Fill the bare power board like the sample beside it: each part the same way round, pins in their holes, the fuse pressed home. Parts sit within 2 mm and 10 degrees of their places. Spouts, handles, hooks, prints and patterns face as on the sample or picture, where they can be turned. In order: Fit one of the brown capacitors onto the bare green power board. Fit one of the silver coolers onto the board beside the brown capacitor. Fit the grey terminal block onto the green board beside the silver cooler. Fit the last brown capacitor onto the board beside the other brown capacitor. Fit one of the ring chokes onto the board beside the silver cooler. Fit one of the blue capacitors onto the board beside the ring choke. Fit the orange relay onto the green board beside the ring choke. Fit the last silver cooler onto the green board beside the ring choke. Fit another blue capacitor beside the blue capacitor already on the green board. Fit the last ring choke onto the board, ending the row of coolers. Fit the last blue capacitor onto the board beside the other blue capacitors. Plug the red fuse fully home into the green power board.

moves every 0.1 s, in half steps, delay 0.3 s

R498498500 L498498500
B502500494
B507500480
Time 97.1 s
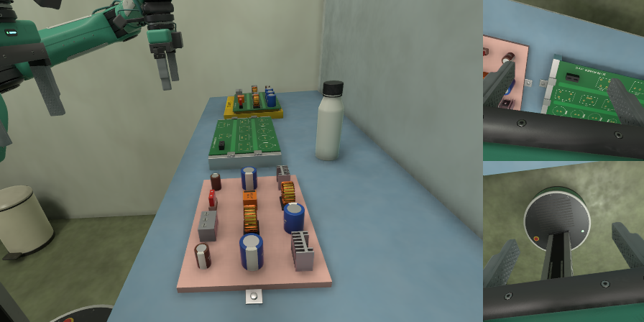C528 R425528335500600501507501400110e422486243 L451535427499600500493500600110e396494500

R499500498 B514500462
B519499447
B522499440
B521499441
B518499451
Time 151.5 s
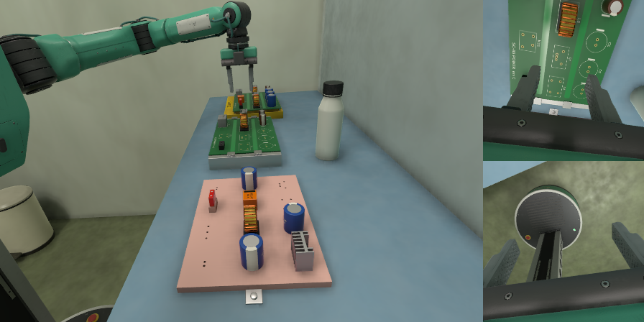C528 R420527294501600500483500401110e387491209 L496551466499600500600501499053e412506504

L501532398
L501538398
L501542402
L501544402
L501546404
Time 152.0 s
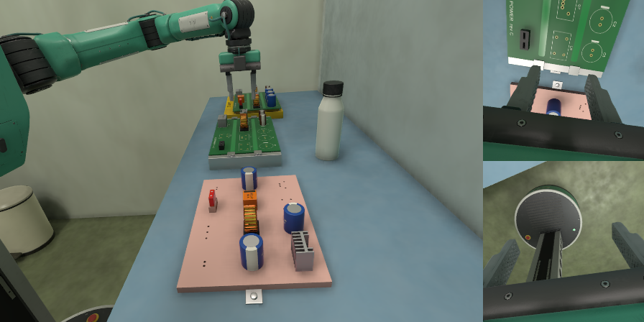C528 R420527294501600500483500401110e387491209 L497553439499600501600501499053e424503496

L501548404
L501550406e554506438
L501552410
L501552422
L500554436
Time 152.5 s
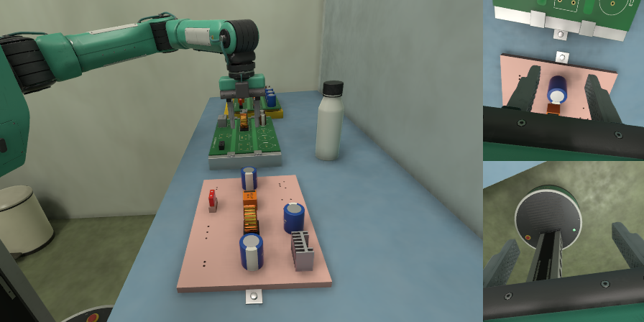C528 R420527294501600500483500401110e387491209 L498565414499600501600501499053e437505484

L500546458500498500500
L498538476
L498520490
hold
hold
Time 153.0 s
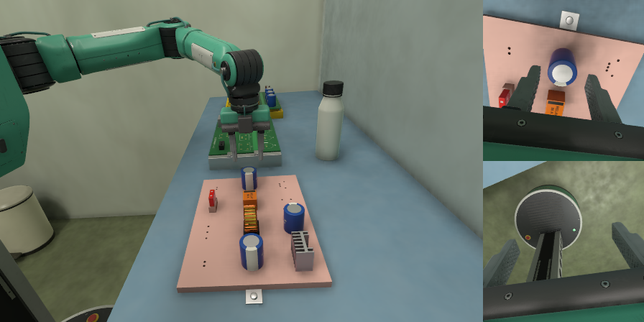C528 R420527294501600500483501401110e387491209 L498579395499600501600501500053e448509471

hold
L498512502
L498526500
L498536500
L498536500
L498532502
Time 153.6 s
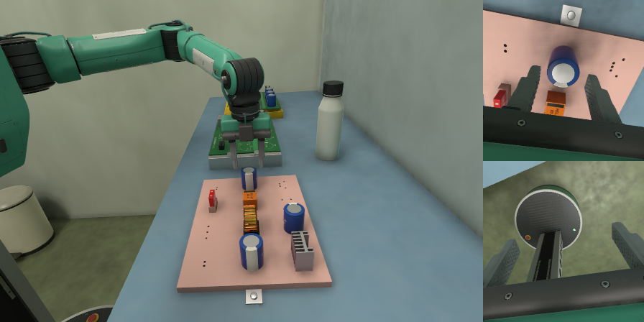C528 R419527294501600500483501401110e387491209 L498583394499600501600501500053e448510470

L496524500
L496516500
L498508500498502498460
L498504500498502498460
L498500500500500500460
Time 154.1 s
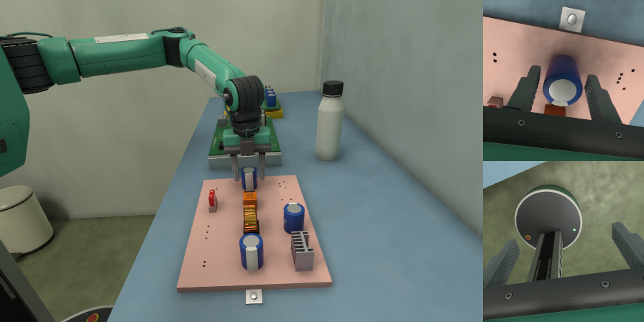C528 R420527294501600500483501401110e387491209 L498592394499600501600501500053e449514469

L498500500500500500490
L498496500500500500490
L498484500500500500490
L498470502
L500460512500508500500
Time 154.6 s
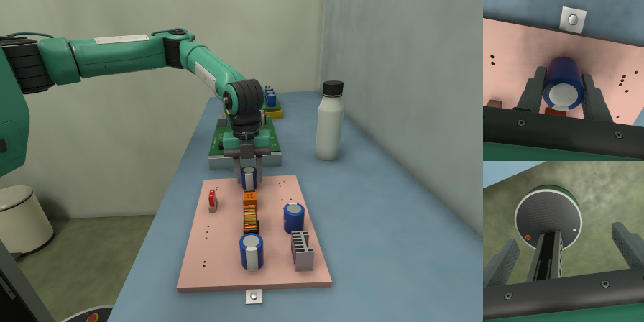C528 R419527294501600500483501401110e387491209 L498593394500600500600500499040e449515469

L502456526500522500500
L506460546500546500500e484478524
L510468560500570498500
L512476570500584498500
L512482572500588498500
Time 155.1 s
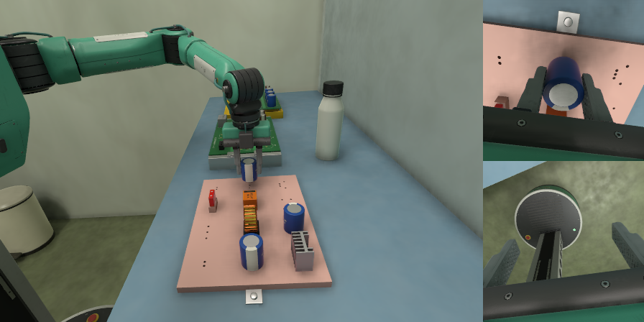C528 R420527294501600500483501401110e387491209 L499586396499600500600501492040e447512471

L512484574502590498500
L512486572502592498500
L512488572500592500500
L512490572500592500500e476496526
L512490572500590498500
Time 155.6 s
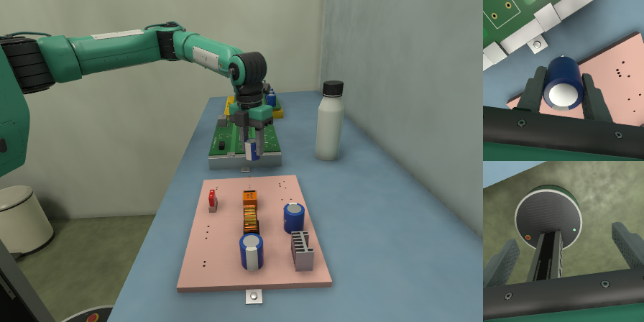C528 R420527294501600500483501401110e387491209 L502581414500600500570500428040e440510482

L512490572502592498500
L510494574502592500500
L512494572502590500500
L512494570500590498500
L512494572500592498500e484498514
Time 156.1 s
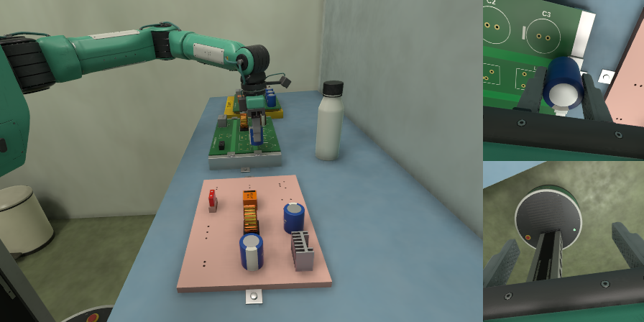C528 R420527294501600500483501401110e387491209 L505579433500600499495499400040e432510489

L512496574502592500500
L512496572502592500500
L510500566502586500500
L510504564502582500500
L508504552502568500500
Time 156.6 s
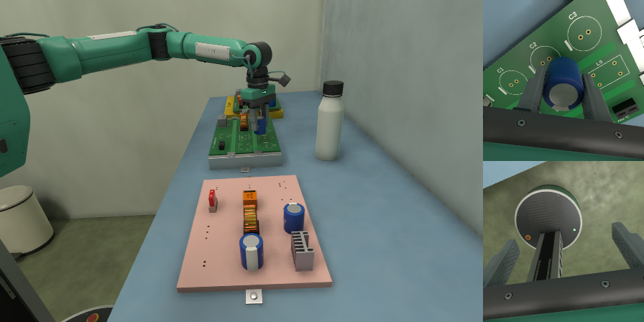C528 R420527294501600500483500401110e387491209 L509578452499600500423499436040e427511494

L506506542500552500500
L504512532500528498500
L502518526
L500512514
hold
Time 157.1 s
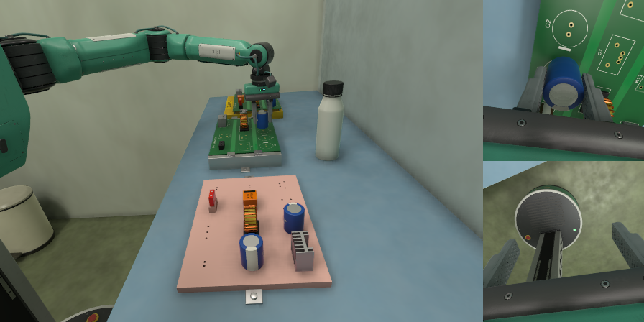C528 R420527294501600500483500401110e387491209 L512580467499600500400499496040e425513496

hold
hold
hold
hold
L498494496
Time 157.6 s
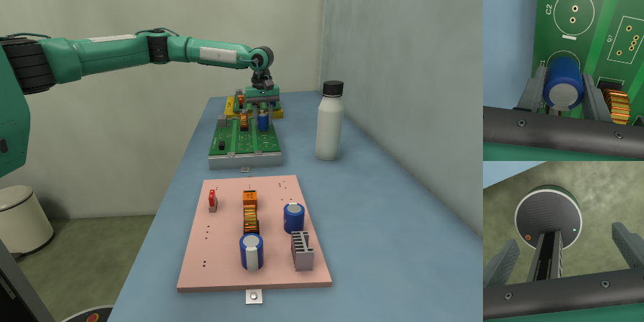C528 R420527294501600500483500401110e387491209 L512583471499600500400499500040e424514497

hold
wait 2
L498498498500502500500
L498500498
L498504498
L498508498
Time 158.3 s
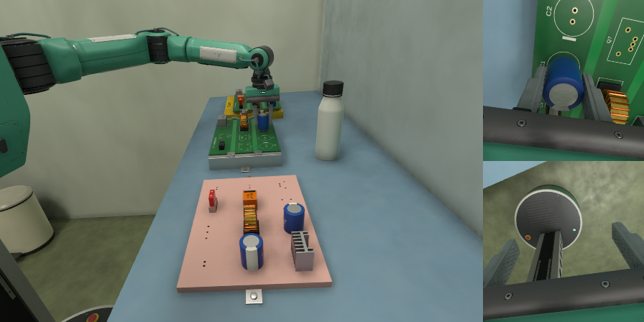C528 R420527294501600500483500401110e387491209 L513583471499600500400499500040e424514497

L496510498
L496508498
hold
L498500498
hold
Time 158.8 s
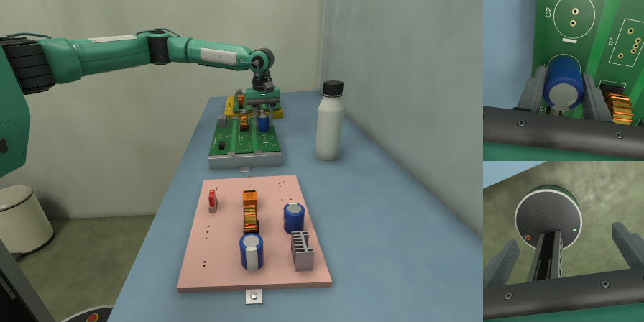C528 R420527294501600500483500401110e387491209 L513585470499600500400499501040e425515496

hold
L498500500500500500513
hold
hold
hold
L496488498
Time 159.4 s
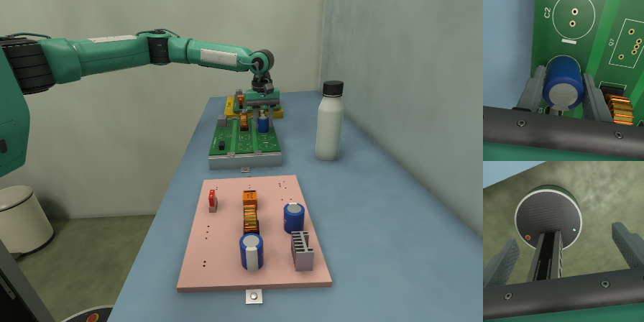C528 R419527294501600500483500401110e387491209 L513585470499600501400499501050e425515496

L496474498e504484496
L498458498e502484498
L498442496e502484498
L496428488e500482498
L494408476e506472494
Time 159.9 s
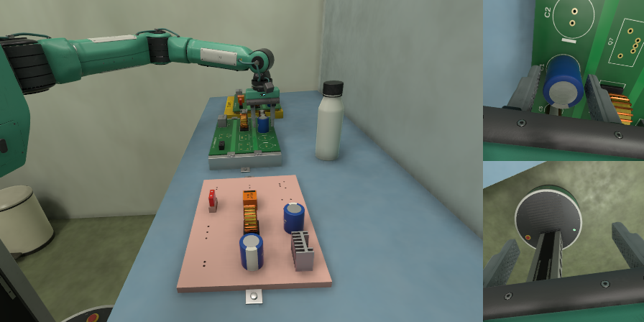C528 R420527294501600500483500401110e387491209 L512584471499600501400499501053e425514496

L488408456
L486416436
L485442418500500500492
L485462402
L483486396
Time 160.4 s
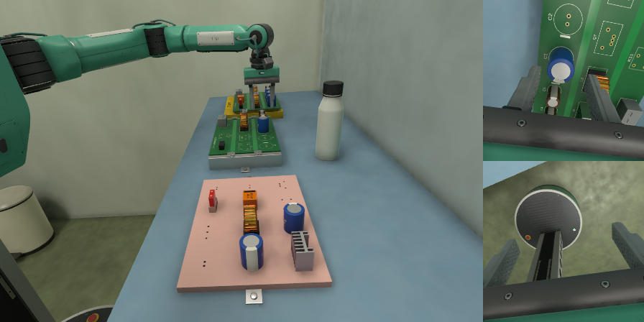C528 R420527294501600500483500401110e387491209 L512565466499600500400499501053e424508496

L481500390
L481514392e538494464
L481524394e540496460
L483530396e540500458
L483536398
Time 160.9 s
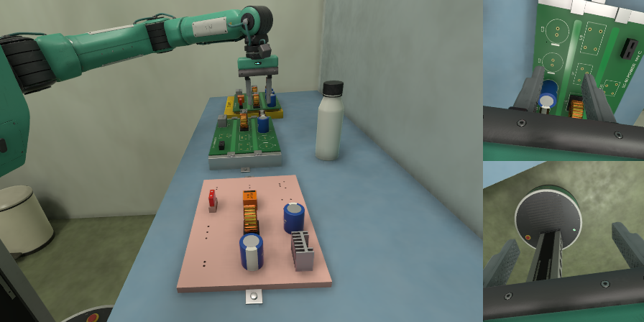C528 R420527294500600500483500401110e387491209 L508557441499600501400499501045e430505491

L483536398
L483538398
L481538400
L483538400500500500500
L483540402e544512432
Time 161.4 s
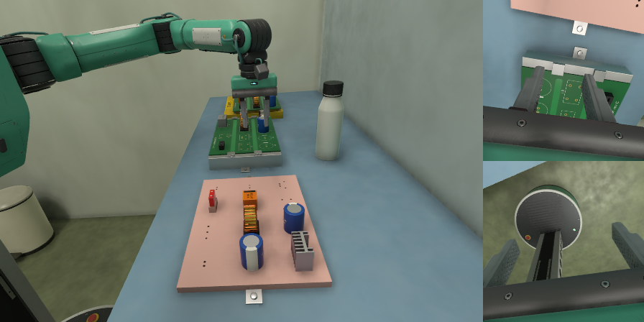C528 R420527294501600500483500401110e387491209 L504565414499600501400499500045e440505481

L483544402e540512432
L485544410
L487544418
L488540436
L490536458
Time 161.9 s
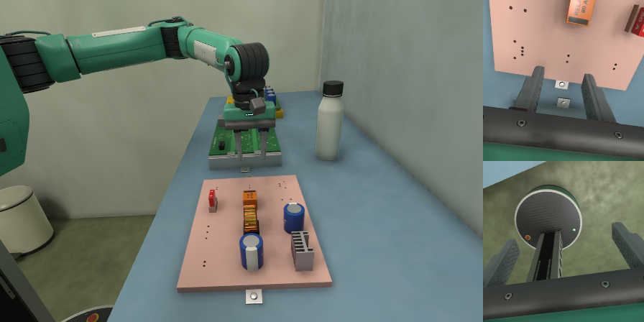C528 R420527294501600500483500401110e387491209 L500576388499600501400499500045e451508465

L494524478
hold
L498500500
hold
hold
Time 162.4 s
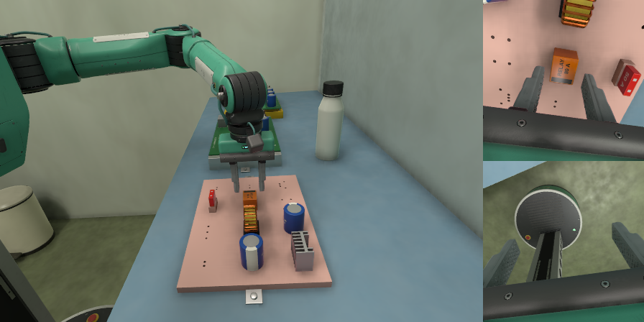C528 R420527294501600500483501401110e387491209 L498586373499600501400499500045e456514454

hold
hold
L498500504
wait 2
L498498502
hold
